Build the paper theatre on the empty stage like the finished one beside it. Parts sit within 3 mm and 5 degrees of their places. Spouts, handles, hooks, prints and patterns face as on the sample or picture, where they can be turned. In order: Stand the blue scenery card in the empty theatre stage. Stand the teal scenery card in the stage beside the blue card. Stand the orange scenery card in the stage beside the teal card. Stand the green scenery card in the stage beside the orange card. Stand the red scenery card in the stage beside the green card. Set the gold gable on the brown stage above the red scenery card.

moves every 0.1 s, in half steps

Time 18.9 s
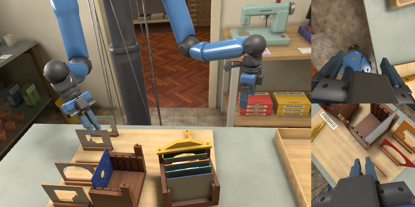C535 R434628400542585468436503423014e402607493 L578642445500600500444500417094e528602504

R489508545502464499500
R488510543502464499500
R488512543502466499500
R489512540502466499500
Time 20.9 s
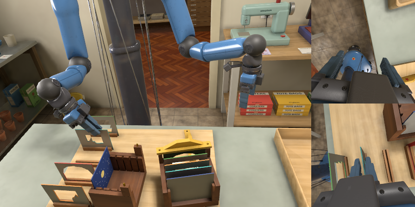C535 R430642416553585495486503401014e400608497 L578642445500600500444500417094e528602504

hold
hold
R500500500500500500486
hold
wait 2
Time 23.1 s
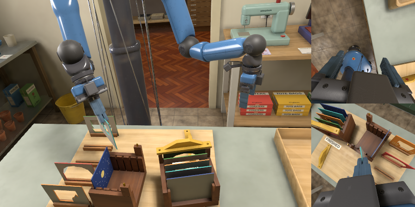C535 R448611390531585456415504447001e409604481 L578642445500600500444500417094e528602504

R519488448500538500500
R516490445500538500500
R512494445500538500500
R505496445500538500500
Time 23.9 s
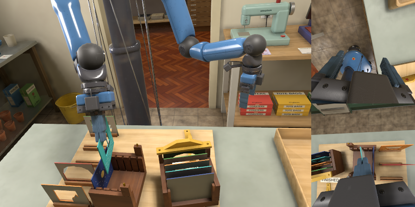C535 R449610366500585447400502503001e419595465 L578642445500600500444500417094e528602504

R486504467499530503500
R487508475499524503500
R488510485499514503500
R496504495498506501500
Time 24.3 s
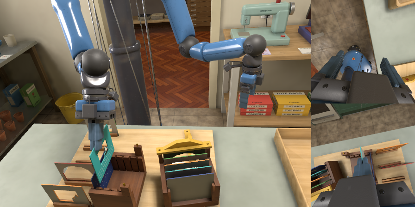C535 R447612361490584447402500518001e422591460 L578642445500600500444500417094e528602504

R498500501
hold
hold
R500512500502500499500
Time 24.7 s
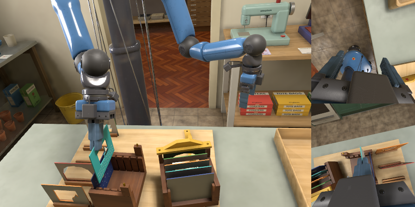C535 R447612361490584447402500518001e422591461 L578642445500600500444500417094e528602504

R501526502
R501530502
R501526502502498499500
R500520500
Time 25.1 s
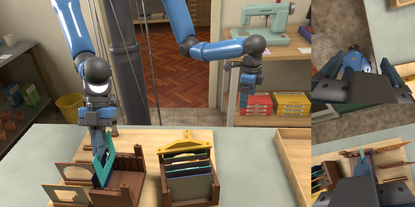C535 R447618361491585448402500517001e421592462 L578642445500600500444500417094e528602504

R498520501
R499524503
R501530502
R500540500
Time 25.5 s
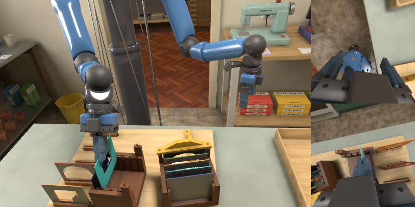C535 R447624362491585448402500517001e421593463 L578642445500600500444500417094e528602504

R500546500
R498546501
R501542502
R501532502
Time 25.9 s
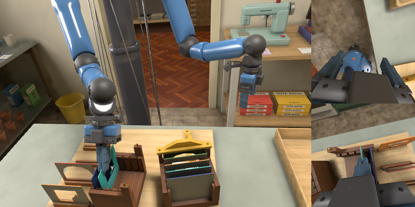C535 R447634361491585448402500517001e420594464 L578642445500600500444500417094e528602504

R501522502
R498512501
hold
hold
hold
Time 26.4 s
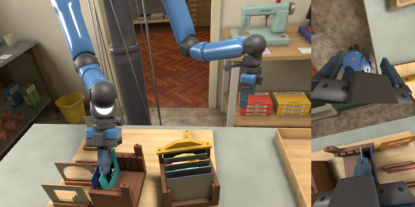C535 R447636362491585448402500517001e420595465 L578642445500600500444500417094e528602504

R500500500501500502513
hold
hold
hold
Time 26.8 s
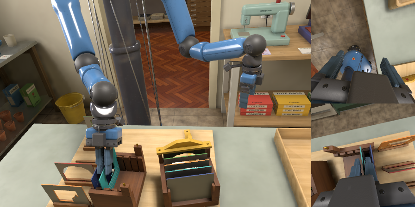C535 R447636362490585448402499517014e420595465 L578642445500600500444500417094e528602504

R500496500
R500478500
R500460500
R500460500502492499500
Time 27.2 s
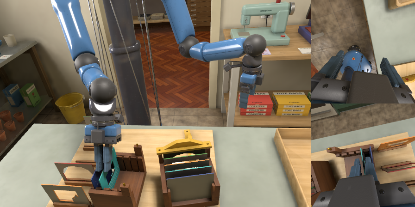C535 R447632361490585448402500517014e420594464 L578642445500600500444500417094e528602504

R498468501504482499500
R491476499506472500500
R486482497507468502500
R479486495507466502500
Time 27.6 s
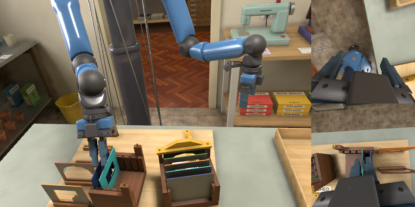C535 R445626361500587451400499498014e418594463 L578642445500600500444500417094e528602504

R475490496507464502500
R471494496508464504500
R468498495508464504500
R466500495508464504500
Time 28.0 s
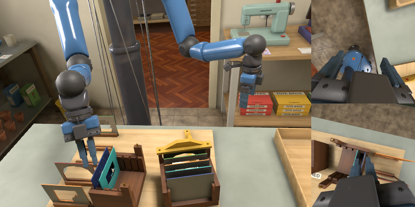C535 R439625360511590457404498471014e413593460 L578642445500600500444500417094e528602504

R466504495508464504500
R464506494508466504500
R462506495508466504500
R464504494508464504500
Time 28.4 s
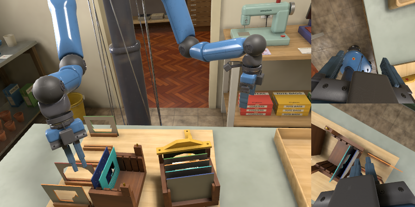C535 R431626359519592467416498446014e408591455 L578642445500600500444500417094e528602504

R464506496508464504500
R462508495506464504500
R462510495507464506500
R463508497507464506500
